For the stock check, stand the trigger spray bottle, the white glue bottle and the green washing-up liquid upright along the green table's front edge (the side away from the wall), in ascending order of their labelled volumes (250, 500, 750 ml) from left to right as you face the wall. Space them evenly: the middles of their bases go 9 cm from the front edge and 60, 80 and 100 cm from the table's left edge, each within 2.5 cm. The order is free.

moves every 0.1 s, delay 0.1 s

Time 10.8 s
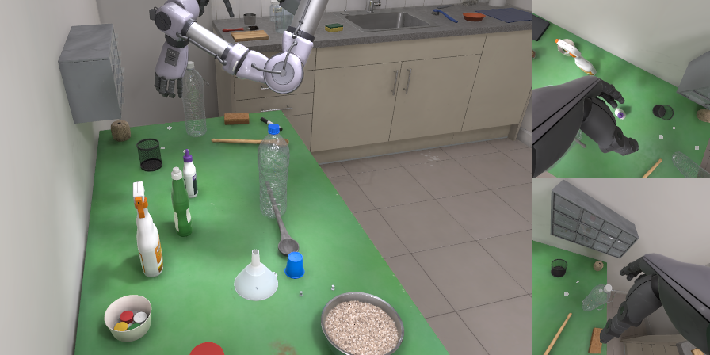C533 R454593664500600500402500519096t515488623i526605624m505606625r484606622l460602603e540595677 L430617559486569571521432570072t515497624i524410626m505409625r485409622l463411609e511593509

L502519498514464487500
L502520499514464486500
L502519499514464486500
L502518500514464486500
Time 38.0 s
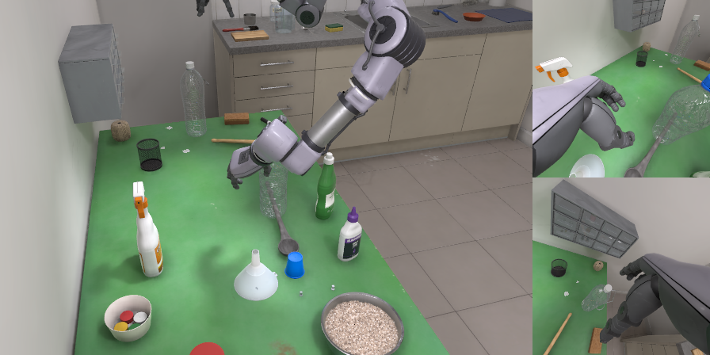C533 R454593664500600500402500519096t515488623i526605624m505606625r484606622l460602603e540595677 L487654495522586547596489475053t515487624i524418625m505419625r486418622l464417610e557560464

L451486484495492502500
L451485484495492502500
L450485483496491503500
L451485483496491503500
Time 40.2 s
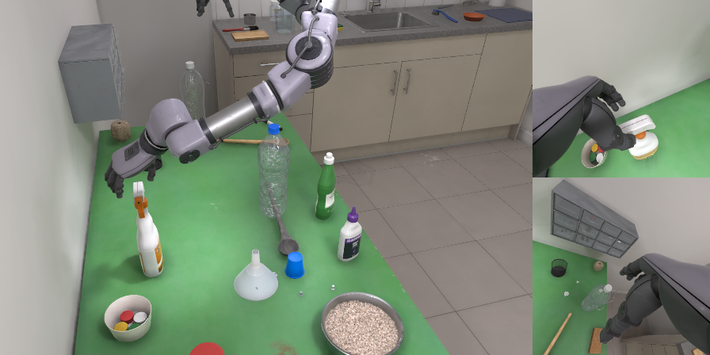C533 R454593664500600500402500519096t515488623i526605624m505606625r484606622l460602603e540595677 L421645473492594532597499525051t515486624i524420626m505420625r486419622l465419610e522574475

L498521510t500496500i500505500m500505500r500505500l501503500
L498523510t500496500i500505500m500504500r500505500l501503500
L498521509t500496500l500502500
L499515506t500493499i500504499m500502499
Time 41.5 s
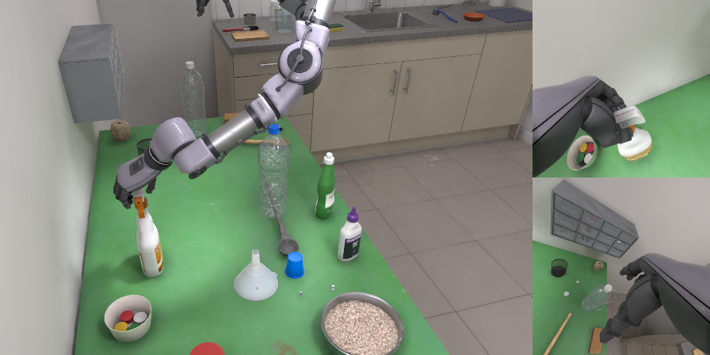C533 R454593664500600500402500519096t515488623i526605624m505606625r484606622l460602603e540595677 L420657478491594533597500525029t515476624i522432625m505432625r487431622l467428610e519581484

Lt500497500i499505500m500505500r500505500l501504499
Lt500497500i499506500m500505500r500505500l501505500
Lt500496500i499506500m500503500r500505500l501505500
Lt500495499i500503499m500502499r501506500l501505500
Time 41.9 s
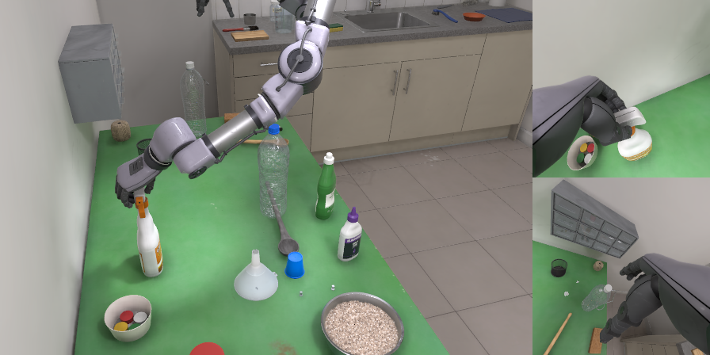C533 R454593664500600500402500519096t515488623i526605624m505606625r484606622l460602603e540595677 L420657478491594533597500525022t515474624i522437626m505437626r488437622l468433609e519581484

Lt502482495i499508497m500504498r500503499l501507500
Lt503470489i499514494m500507497r500504498l501506500
Lt503468488i499516494m500508497r500505498
L500499500t503468487i499518493m500509496r500504498l501503500
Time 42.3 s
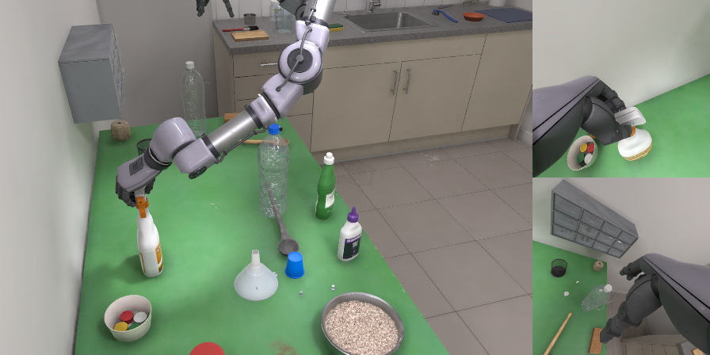C533 R454593664500600500402500519096t515488623i526605624m505606625r484606622l460602603e540595677 L420657478491594533597500525018t515472624i522438625m505438625r488439622l469440609e519581484

L500496500l500502500
L500491500
L499482499l500503499
L498474498
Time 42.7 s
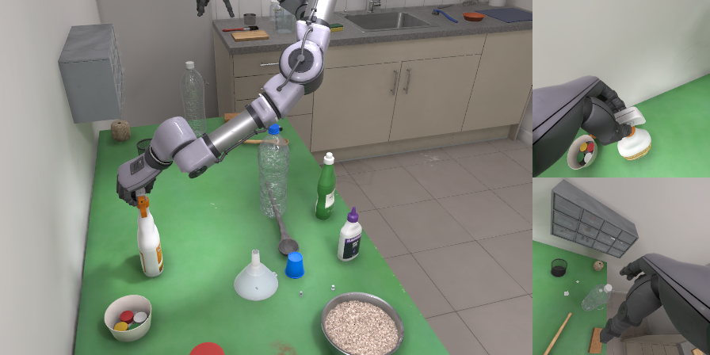C533 R454593664500600500402500519096t515488623i526605624m505606625r484606622l460602603e540595677 L420656478492594533597500525018t515471624i522438625m505438625r488439621l469441610e520579482

L499473497
L499479499r500503499l500501500
hold
L499495500
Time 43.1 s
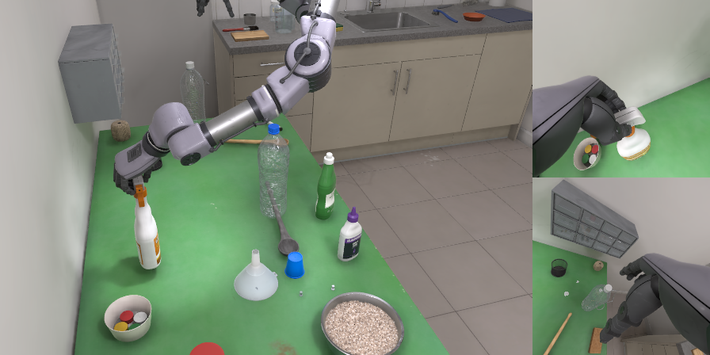C533 R454593664500600500402500519096t515488623i526605624m505606625r484606622l460602603e540595677 L420647478491594533597500525018t515471624i522438625m505438625r488439621l469441609e522575477

hold
hold
hold
hold
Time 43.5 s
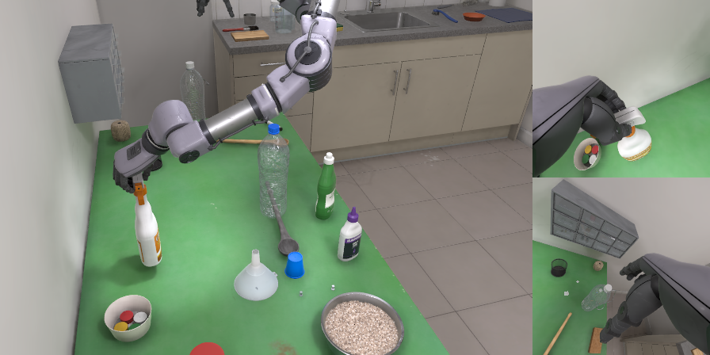C533 R454593664500600500402500519096t515488623i526605624m505606625r484606622l460602603e540595677 L420647478491594533597500525018t515471624i522438625m505438625r488439621l469441610e522575477

hold
L499497498
Lm500509497l500503499
hold
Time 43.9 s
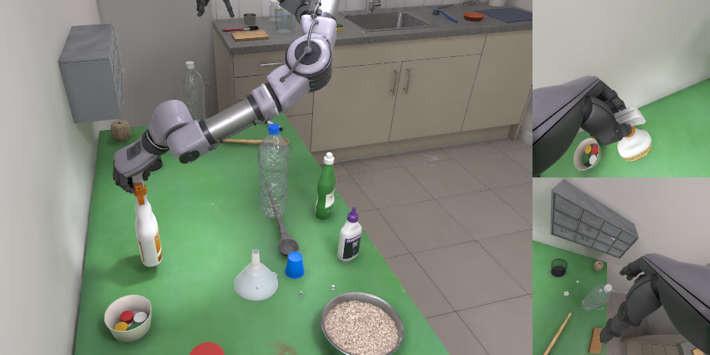C533 R454593664500600500402500519096t515488623i526605624m505606625r484606622l460602603e540595677 L420647478491594533597500525018t515471624i522438625m505438625r488439621l469441610e522575477

hold
L502497505500502500500l499501500
L505495512500505500500
L510494523500508500500
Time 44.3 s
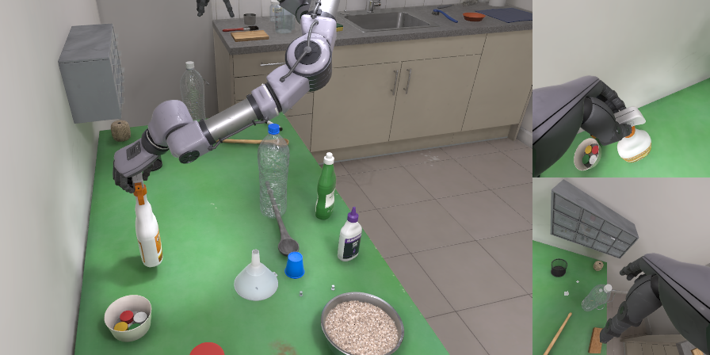C533 R454593664500600500402500519096t515488623i526605624m505606625r484606622l460602603e540595677 L421647479492594533597500523018t515471624i522438625m505438626r488439621l469441609e523575476

L515493532500511500500
L520494542500514500500l499502499
L523494547500515500500l499502499
L525496550500515500500l499502500
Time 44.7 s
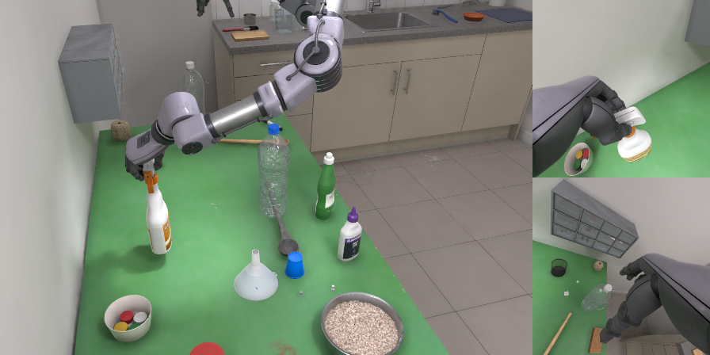C533 R454593664500600500402500519096t515488623i526605624m505606625r484606622l460602603e540595677 L428645493497594534600500507018t515471624i522438625m505438626r488439621l469441609e530575475

L526496550501515500500l499500500
L526497549501515499500l499501500
L527498549501514499500l499502499
L527499549500513500500l499502500
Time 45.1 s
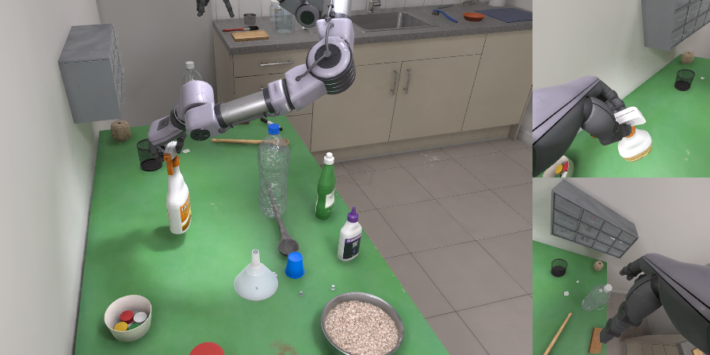C533 R454593664500600500402500519096t515488623i526605624m505606625r484606622l460602603e540595677 L439645514505594533599500486018t515471624i522438625m505438626r488439621l469440609e536578477

L527499550501513500500l499501500
L528498549501513500500l499501500
L528497548501512499500m500509496l499502500
L529497548500512500500l499502499
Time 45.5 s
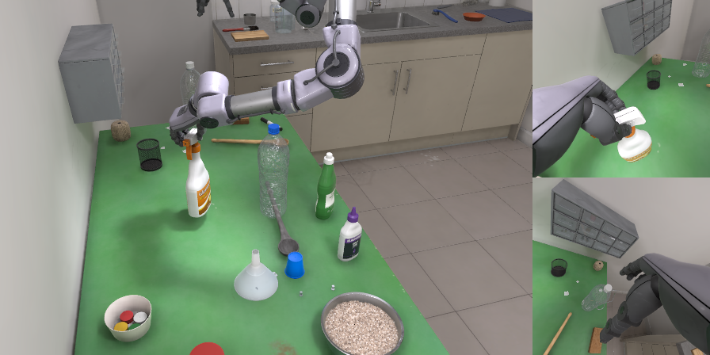C533 R454593664500600500402500519096t515488623i526605624m505606625r484606622l460602603e540595677 L451645534510594532595501469018t515471624i522438625m505438626r488439621l469440609e542584482

L529498548500511500500l499502499
L529498546500510500500l499502500
L530497546501510499500l499500500
L531496546501510499500l499501500
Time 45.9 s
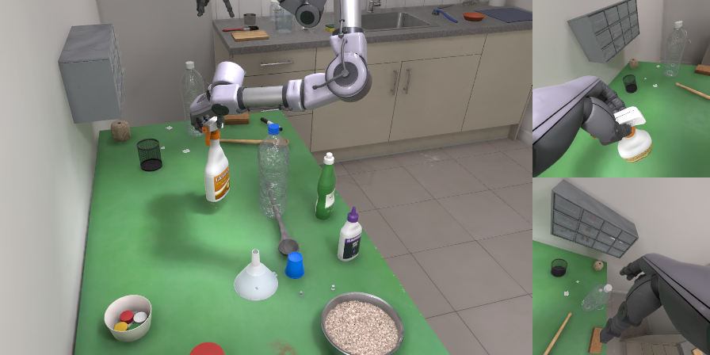C533 R454593664500600500402500519096t515488623i526605624m505606625r484606622l460602603e540595677 L463645553515594530589500455018t515471624i522438625m505438626r488439621l469441609e549591493

L533496546501509500500l499502500
L534496544500509500500l499502500
L536496542500508499500l499502500
L538495540500508500500l499503499
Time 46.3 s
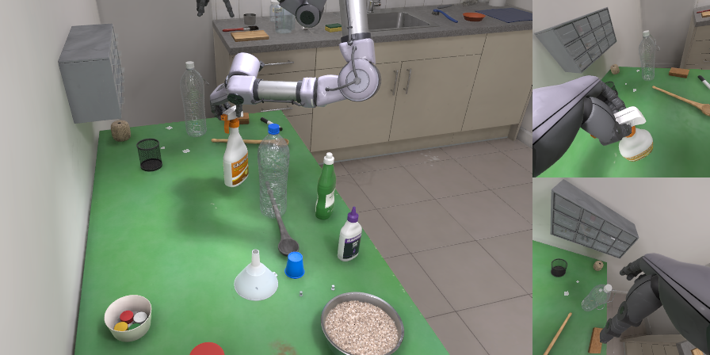C533 R454593664500600500402500519096t515488623i526605624m505606625r484606622l460602603e540595677 L477644571519594528583500444018t515471624i522438625m505438626r488439621l469440609e560596509

L541497535501508500500l499502499
L546498529501507499500l499502499
L549499523501506499500l498501500
L552500514500506500500l498500500
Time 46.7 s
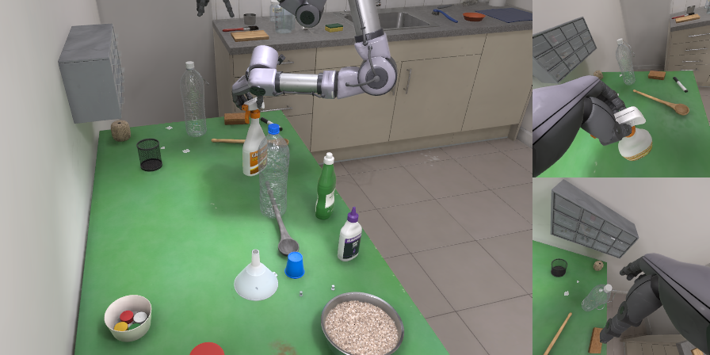C533 R454593664500600500402500519096t515488623i526605624m505606625r484606622l460602603e540595677 L495644585522594526577500436018t515471624i522438625m505438625r488439621l469441609e577595524

L553501506500505500500r500503499l498500500
L554503499500504499500l498501500
L552505495500503499500l498501500
L549509493500503500500l498501500
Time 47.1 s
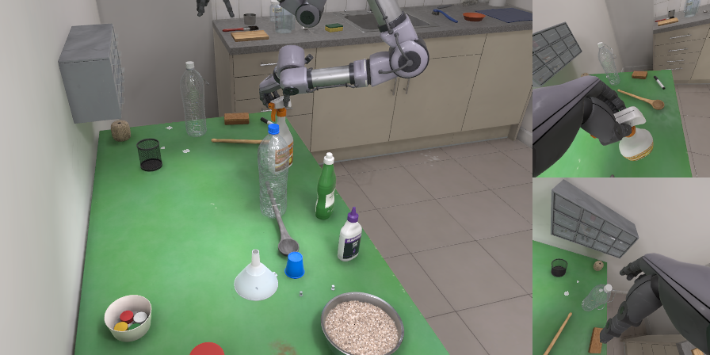C533 R454593664500600500402500519096t515488623i526605624m505606625r484606622l460602603e540595677 L517646587523594525572500431018t515471624i522438625m505438626r488439621l469440609e596583529

L542512492500502500500l498501500
L529516494l498501500
L517518496500501500500l498502500
L507517498l498502500
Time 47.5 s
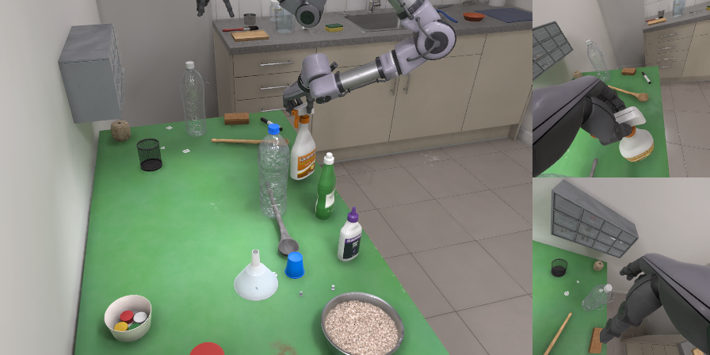C533 R454593664500600500402500519096t515488623i526605624m505606625r484606622l460602603e540595677 L532652584524594524571500429018t515471624i522438625m505438626r488438621l469440609e604576529

L502513499l498502500
L500508499l498502500
L500504500l498502499
L500502499l498502499
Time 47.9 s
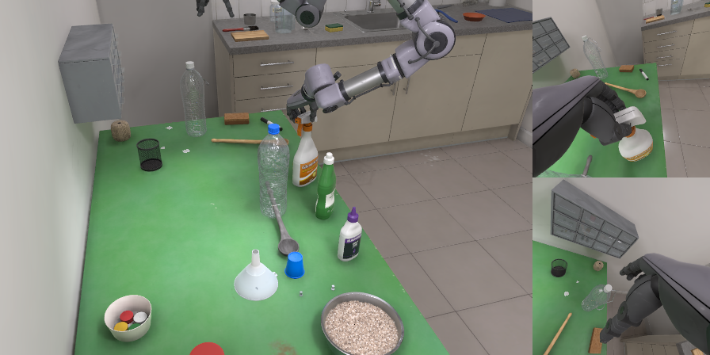C533 R454593664500600500402500519096t515488623i526605624m505606625r484606622l460602603e540595677 L533657584524594524570500429018t515471624i522438625m505438625r488439621l469440609e603576529

Ll498502500
Lr500502500l498500500
Ll498500500
L501504499t502476492i499514495m500507497l499501500
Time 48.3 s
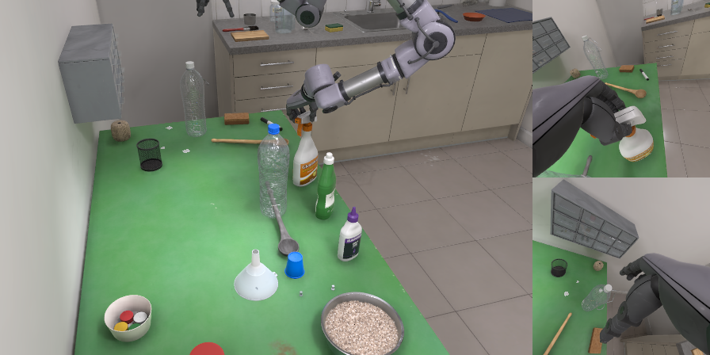C533 R454593664500600500402500519096t515488623i526605624m505606625r484606622l460602603e540595677 L533657584524594524570501429018t515471624i522438625m505438625r488439622l469440609e603577529

Lt501492498i500505499m500503499r500501499l500501500
Lt500501500i500499500m500499500r500500499
L501504499r500499500l500499500
Lt499500500i500499500m500499500l500498500
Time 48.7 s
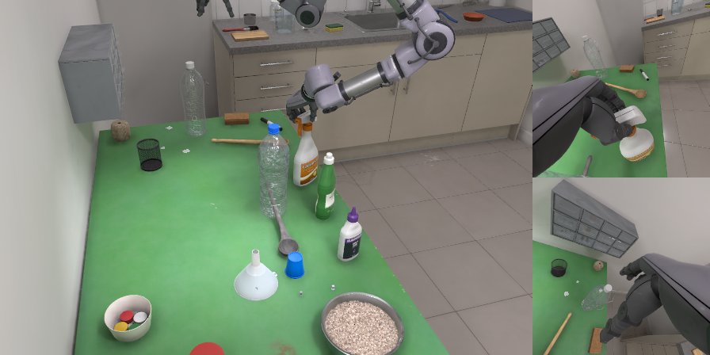C533 R454593664500600500402500519096t515488623i526605624m505606625r484606622l460602603e540595677 L533657584524594524570500429021t516473624i522437626m505437626r488438621l469441609e603577529

Lt499500500m500499500r500498500
Lt499502500i500498500m500497500r500496500l499496500
Lt500506499i501493499m500493499r499493500l498492500
Lt500504500i501493499r499493500l498491500
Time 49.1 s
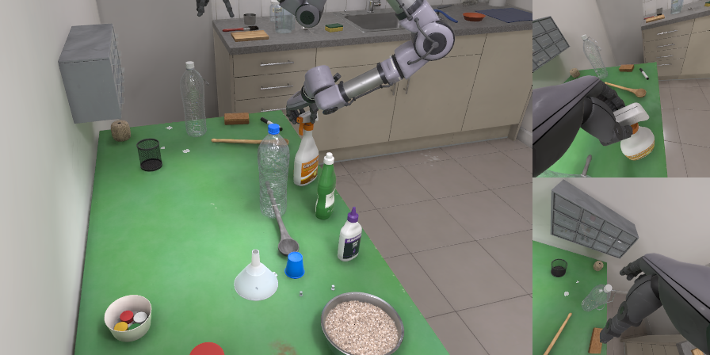C533 R454593664500600500402500519096t515488623i526605624m505606625r484606622l460602603e540595677 L533658584524594524570500429025t515474624i522434626m505434626r488435621l469437609e603577529

Lt500502500i501494499m500496500
Li500498500m500498500r500497500l499496500
L500497499t500504500i500497500m500495500r500495500l499494500
L499493498t500507500i501494500m500492500r499492500l498492500
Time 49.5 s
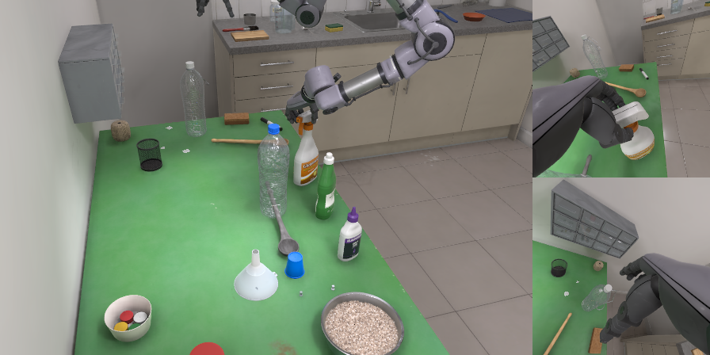C533 R454593664500600500402500519096t515488623i526605624m505606625r484606622l460602603e540595677 L533658584524594524570500429035t515478624i523427625m505429625r487429621l467429609e603577529

L497487497t500510500i501491500m500490500r499490500l498491500
L494480495l499493500
L492471494
L492464493
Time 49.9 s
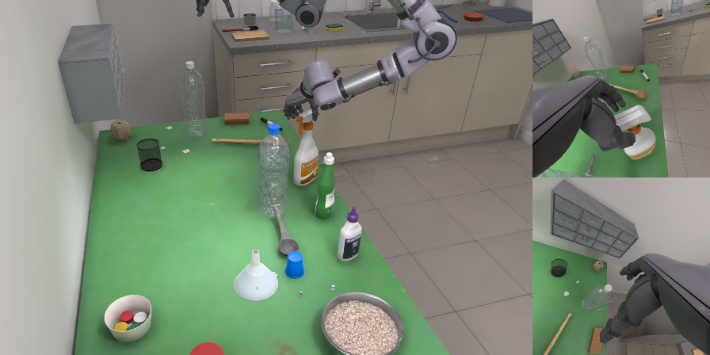C533 R454593664500600500402500519096t515488623i526605624m505606625r484606622l460602603e540595677 L532651582524594524570500429054t515487624i524419625m505419625r486419621l465418609e603576525

L493459496
L495458498
L496460500
L497464500
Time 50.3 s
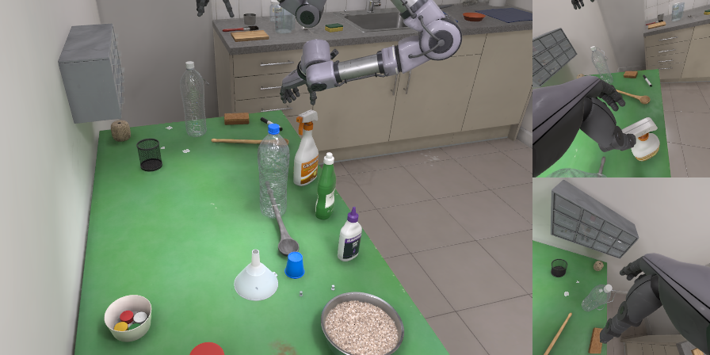C533 R454593664500600500402500519096t515488623i526605624m505606625r484606622l460602603e540595677 L529635581524594524570500429055t515488624i524418625m505418625r486418621l465418609e604573518

L498475501
L499483501
L500492501
hold
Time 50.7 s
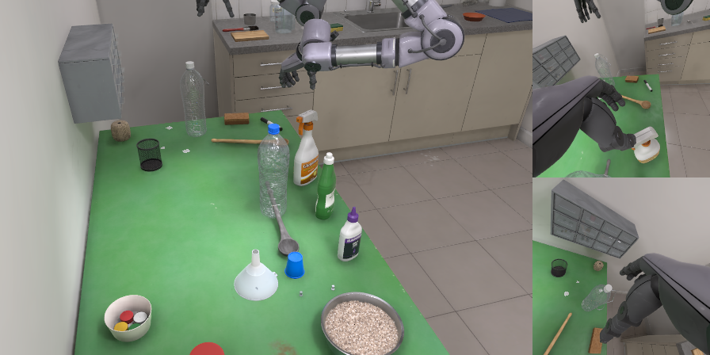C533 R454593664500600500402500519096t515488623i526605624m505606625r484606622l460602603e540595677 L529625581524594524570500429055t515488624i524418625m505418625r486418621l465418609e604573516

hold
hold
hold
hold
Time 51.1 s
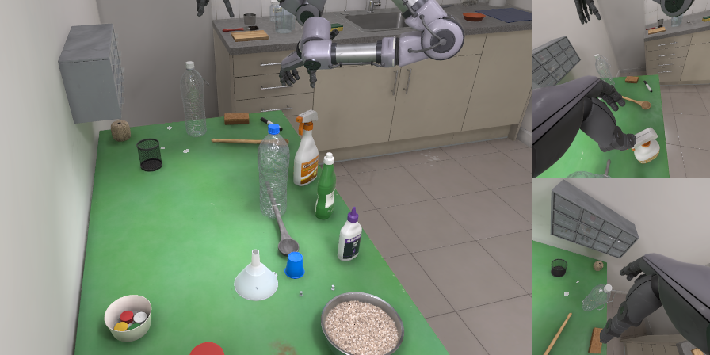C533 R454593664500600500402500519096t515488623i526605624m505606625r484606622l460602603e540595677 L529625581524594524570500429055t515488624i524418625m505418625r486418621l465418609e604573516

hold
hold
hold
hold
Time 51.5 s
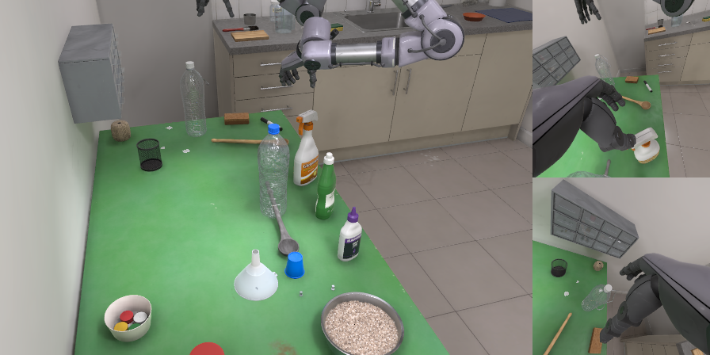C533 R454593664500600500402500519096t515488623i526605624m505606625r484606622l460602603e540595677 L529625581524594524570500429055t515488624i524418625m505418625r486418621l465418609e604573516

done
